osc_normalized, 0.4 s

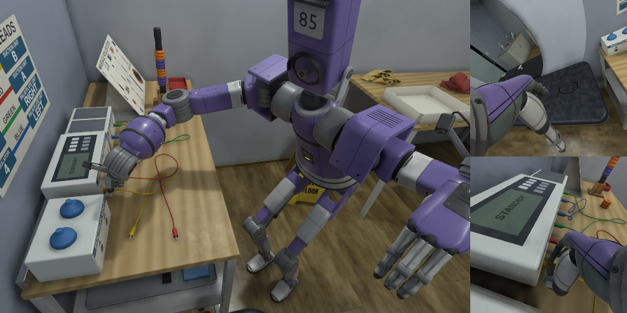R 632 -323 805, 40 -1 -92, -47 -86 -20, 1, tips 16 35 105, 18 57 107, 7 45 63, -10 44 55. L 371 390 1165, 0 0 -100, -100 0 0, 96, tips 15 12 123, 21 -106 124, 4 -106 125, -13 -107 122. Base. Camera 728 386 1517, -52 -57 -64, -78 62 8

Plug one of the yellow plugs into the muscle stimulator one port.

[-0.042, 0.008, -0.003, 0.000, 0.000, 0.000, 1.00, 0.000, 0.000, 0.000, 0.000, 0.000, 0.000, 0.000, 0.000, 0.000, 0.000, 0.000, 0.000, 0.000, 0.000, 0.000, 0.000, 0.000, 0.000, -1.00, 0.000, 0.000, 0.000, 0.000, 0.000, 0.000, 0.000, 0.000, 0.000, 0.000, 0.000, 0.000, 0.000, 0.000, 0.000]
